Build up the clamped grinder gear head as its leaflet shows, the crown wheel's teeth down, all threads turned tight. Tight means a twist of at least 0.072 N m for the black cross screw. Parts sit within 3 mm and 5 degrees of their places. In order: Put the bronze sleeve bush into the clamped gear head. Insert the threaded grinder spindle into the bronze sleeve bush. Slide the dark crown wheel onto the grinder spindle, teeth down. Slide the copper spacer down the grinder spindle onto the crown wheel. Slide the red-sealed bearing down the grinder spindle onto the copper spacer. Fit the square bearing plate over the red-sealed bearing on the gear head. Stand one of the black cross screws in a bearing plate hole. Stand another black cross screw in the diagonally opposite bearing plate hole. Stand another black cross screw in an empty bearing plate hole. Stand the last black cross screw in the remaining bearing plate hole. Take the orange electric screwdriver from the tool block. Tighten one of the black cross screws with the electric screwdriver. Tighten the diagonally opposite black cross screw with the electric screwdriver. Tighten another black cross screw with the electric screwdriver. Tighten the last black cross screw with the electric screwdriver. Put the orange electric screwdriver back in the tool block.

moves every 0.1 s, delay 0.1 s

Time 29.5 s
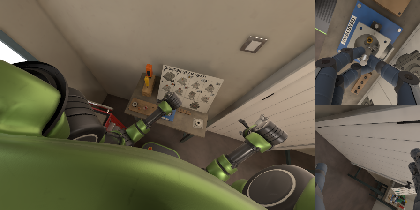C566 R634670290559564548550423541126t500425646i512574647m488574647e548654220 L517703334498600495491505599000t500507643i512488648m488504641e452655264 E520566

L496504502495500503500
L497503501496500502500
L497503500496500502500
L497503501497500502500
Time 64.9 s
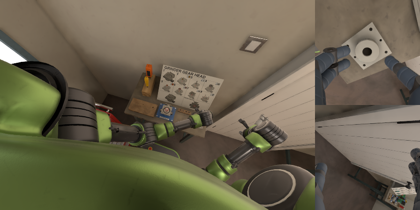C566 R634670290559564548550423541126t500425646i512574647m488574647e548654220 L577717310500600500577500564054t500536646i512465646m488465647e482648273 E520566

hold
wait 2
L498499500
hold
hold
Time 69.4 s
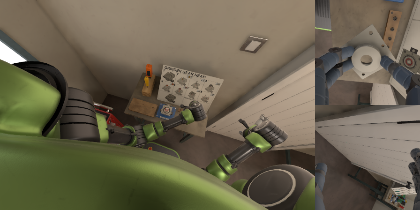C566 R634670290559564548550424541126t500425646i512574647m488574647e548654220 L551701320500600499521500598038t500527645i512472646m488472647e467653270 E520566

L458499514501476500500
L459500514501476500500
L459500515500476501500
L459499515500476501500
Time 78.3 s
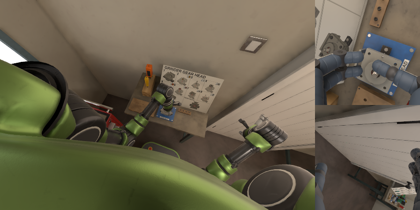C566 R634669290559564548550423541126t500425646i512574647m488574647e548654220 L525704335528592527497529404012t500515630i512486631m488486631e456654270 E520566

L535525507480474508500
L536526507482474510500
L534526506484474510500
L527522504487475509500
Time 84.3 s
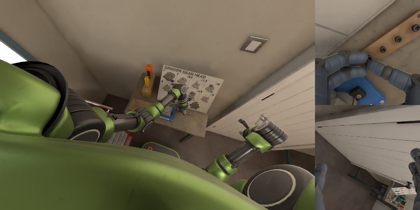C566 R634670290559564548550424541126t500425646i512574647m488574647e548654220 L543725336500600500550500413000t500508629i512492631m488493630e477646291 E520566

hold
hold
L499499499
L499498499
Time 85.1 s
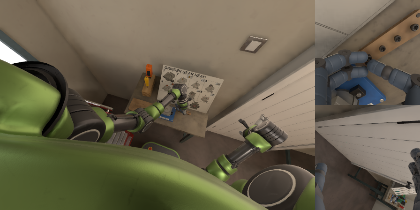C566 R634670290559564548550424541126t500425646i512574647m488574647e548654220 L543725336500600500550500413000t500508630i512492631m488494630e477646290 E520566

hold
hold
hold
L499497500
L499493500
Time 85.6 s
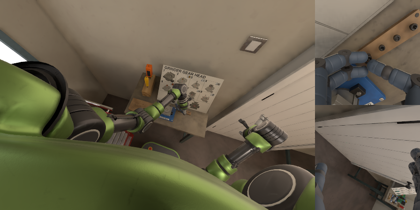C566 R634670290559564548550424541126t500425646i512574647m488574647e548654220 L543724336500600500550500413000t500508630i512492631m488494630e476646290 E520566

L499489499
L498486498500499500500
L495481493500497499500
L490476488500494498500
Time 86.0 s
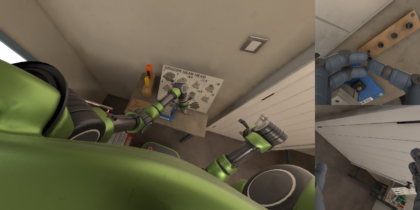C566 R634670290559564548550424541126t500425646i512574647m488574647e548654220 L543720335500600500551500414000t500508630i512492631m488494630e475647289 E520566

L482472478500491496500
L474471470501489495500
L465474467501487495500
L457479469501486494500
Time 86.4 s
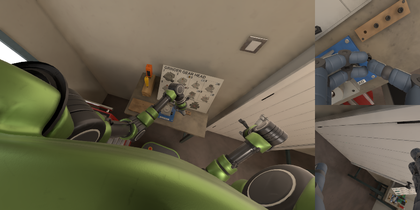C566 R634670290559564548550424541126t500425646i512574647m488574647e548654220 L537712328504600501559498419000t500508630i512492631m488494630e467651281 E520566

L450487477501485494500
L446493486501485494500
L444498499501485495500
L446500508501486495500
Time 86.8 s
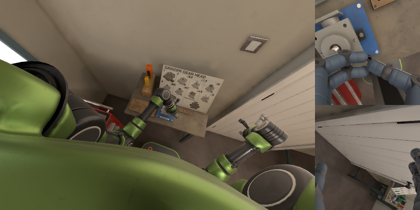C566 R634669290559564548550423541126t500425646i512574647m488574647e548654220 L521707322511599504571495430000t500508630i512492631m488494630e452655265 E520566

L454503513502487496500
L464505513502489497500
L478504509
L489503504501497499500
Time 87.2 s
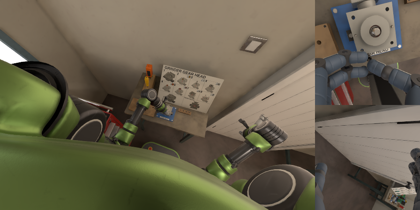C566 R634670290559564548550423541126t500425646i512574647m488574647e549654220 L506709326515599507581492442000t500508630i512492631m488494630e446654254 E520566

hold
L499500499
hold
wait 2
L500500499499500502500
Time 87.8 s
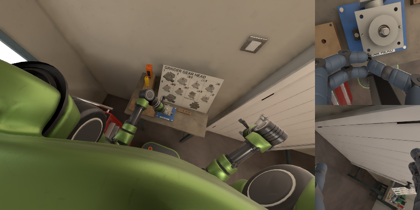C566 R634670290559564548550423541126t500425646i512574647m488574647e548654220 L505709327516598508581492442000t500508630i512492631m488494630e446654254 E520566

L501501500499500503500
L501501500498500504500
L501501500498500504500
L501501500498500504500
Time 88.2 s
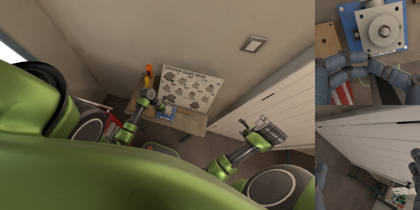C566 R634670290559564548550423541126t500425646i512574647m488574647e548654220 L505709327512599506582493442000t500508630i512492631m488494630e447654255 E520566

L501502500498500504500
L501502500499500503500
L501502500498500503500
L501502500498500504500
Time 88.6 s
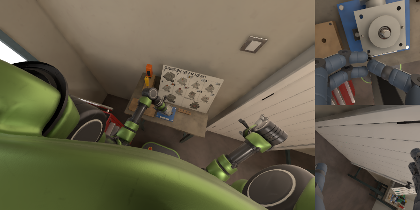C566 R634670290559564548550423541126t500425646i512574647m488574647e548654220 L506710327508600504582496443000t500508630i512492631m488494630e448654257 E520566

L501502500498500504500
L501503500
L500504499
L500503499
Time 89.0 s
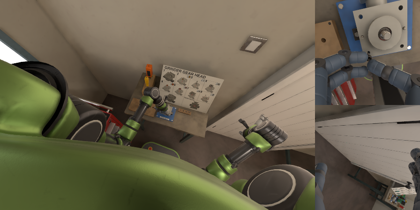C566 R634670290559564548550423541126t500425646i512574647m488574647e548654220 L506711327504600502582498443000t500508630i512492631m488494630e449655260 E520566

hold
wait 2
L499500500
L499501500500500501500
hold
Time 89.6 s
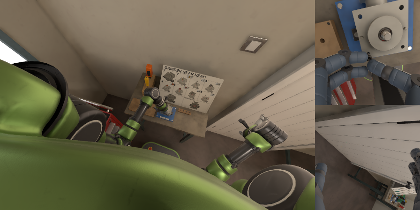C566 R634670290559564548550423541126t500425646i512574647m488574647e548654220 L506712327504600502582498443000t500508630i512492631m488494630e449655260 E520566

L500502499
L500503499
hold
hold
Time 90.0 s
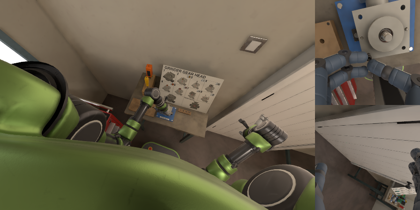C566 R634670290559564548550423541126t500425646i512574647m488574647e548654220 L506713327503600502582499443000t500508630i512492631m488494630e449655260 E520566

hold
L499500499
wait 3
Lt500499500
Li500501500
Lt500501500i500499500m500499500
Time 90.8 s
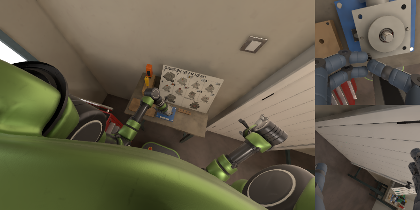C566 R634670290559564548550423541126t500425646i512574647m488574647e548654220 L506713327503600502582499443000t500508630i512492631m488494630e449655260 E520566

Lt500502500i500497500m500497500
Lt500504500i500496500m500496500
Lt500506500i500494500m500493501
Li500496499
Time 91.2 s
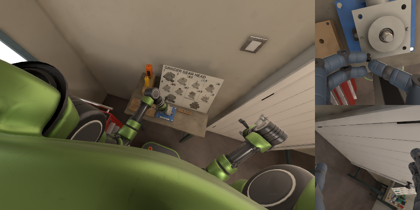C566 R634670290559564548550423541126t500425646i512574647m488574647e548654220 L506713327503600502582499443002t500510630i512490631m488492630e449655260 E520566

hold
Lm500498500
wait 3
L499498499
L499496499
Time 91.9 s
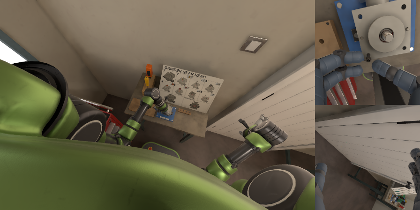C566 R634670290559564548550423541126t500425646i512574647m488574647e548654220 L506713327503600502582499443012t500515630i512486631m488486631e449655260 E520566

L500495499
L500493499
L500491499502500498500
L499489499504500497500
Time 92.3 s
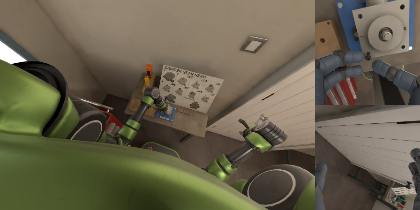C566 R634670290559564548550423541126t500425646i512574647m488574647e548654220 L506712327503600502582499443012t500515630i512486631m488486631e449655260 E520566

L498492498506500495500
L498496498508500494500
L497501497509500493500
L497503497510500493500
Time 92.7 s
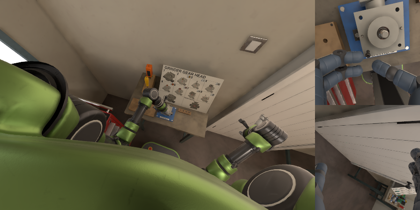C566 R634670290559564548550423541126t500425646i512574647m488574647e548654220 L506709327508599508582498443012t500515630i512486631m488486631e447654256 E520566

L497504496510500493500
L497504496510500493500
L498504497511500493500
L498504497510500493500
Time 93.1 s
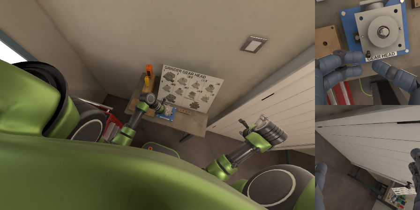C566 R634670290559564548550423541126t500425646i512574647m488574647e548654220 L505710326516597519582498442012t500515630i512486631m488486631e443653249 E520566

L498503497510500493500
L498502497509500493500
L499504499
L500506500
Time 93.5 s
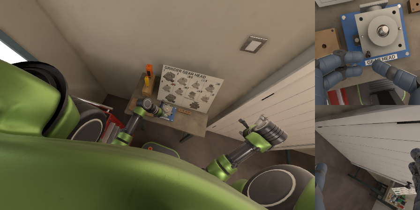C566 R634670290559564548550423541126t500425646i512574647m488574647e548654220 L505711326523593530582498442012t500515630i512486631m488486631e440652242 E520566

L501505501
hold
hold
hold
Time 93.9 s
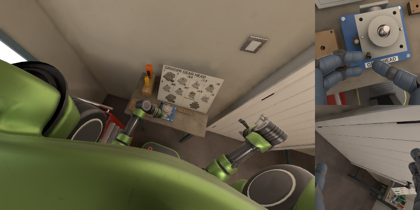C566 R634669290559564548550423541126t500425646i512574647m488574647e548654220 L505713326525591532582498442012t500515630i512486631m488486631e440652241 E520566

L500502500
L500504501
hold
hold
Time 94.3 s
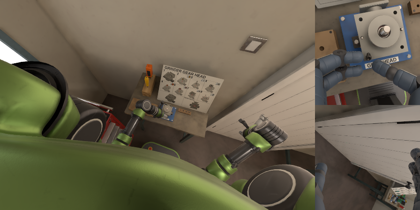C566 R634669290559564548550423541126t500425646i512574647m488574647e548654220 L506714327525591532582498442012t500515630i512486631m488486631e440652242 E520566

L500500500
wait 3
Lt500494500i500505500m500505500
hold
Lt500494500i500505500m500505500
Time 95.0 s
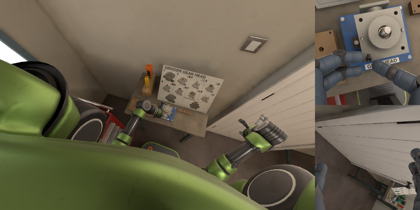C566 R634670290559564548550423541126t500425646i512574647m488574647e548654220 L506714327525591532582498442007t500512630i512488631m488488631e440652242 E520566

Lt500494500i500505500m500505500
Li500505500m500505500
Lt500499498i500501499m500501499
hold
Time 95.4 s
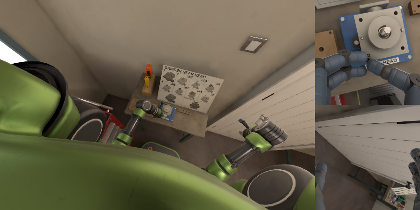C566 R634669290559564548550423541126t500425646i512574647m488574647e548654220 L506714327525591532582498442000t500507630i512491632m488494631e440652242 E520566

hold
Lt500498500i500502499m500501500
hold
hold
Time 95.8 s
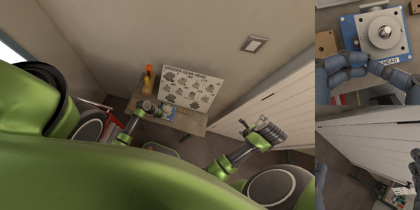C566 R634670290559564548550423541126t500425646i512574647m488574647e548654220 L506714327525591532582498442000t500507629i512491630m488493630e440652242 E520566

L500499500496499503500i500503499
L500498501492499507500
L501498502488500509500t500498499
L501498502487500510500
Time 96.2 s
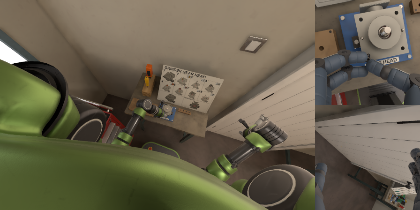C566 R634669290559564548550423541126t500425646i512574647m488574647e549654221 L506714327522593529582498443000t500507630i512491631m488494630e441652244 E520566

L501498502487500510500
L501498501487500510500
L501497501491500507500
L500497500
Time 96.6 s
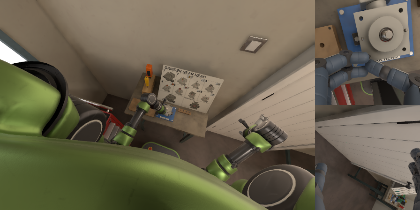C566 R634670290559564548550424541126t500425646i512574647m488574647e548654220 L506714327511598515582499443000t500505629i512494630m488494630e445654253 E520566

hold
L499498498
hold
hold
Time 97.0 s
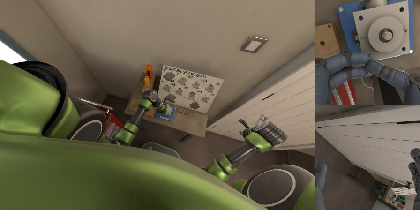C566 R634669290559564548550423541126t500425646i512574647m488574647e548654220 L506713327508599510582499443000t500505629i512494630m488494630e446654255 E520566

hold
L500498500
L500497500
L499496499t500502500i500498500m500498500
L499496499t500506500i500495500m500494500
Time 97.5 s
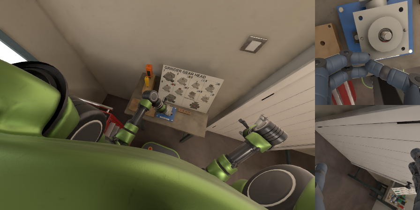C566 R634670290559564548550424541126t500425646i512574647m488574647e548654220 L506713327508599510582499443000t500505629i512494630m488494630e446654255 E520566

Lt500509501i500493501m500492501
Lt500508501
Li500496500m500496500
Lt500502500i500498500
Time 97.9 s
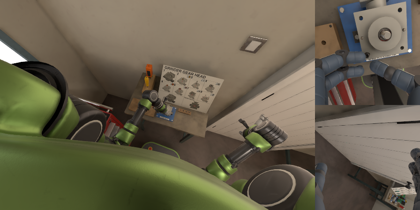C566 R634670290559564548550423541126t500425646i512574647m488574647e548654220 L506712327508599510582499443008t500513630i512488631m488488631e446654255 E520566

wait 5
L500500498
hold
hold
L499499499
hold
hold
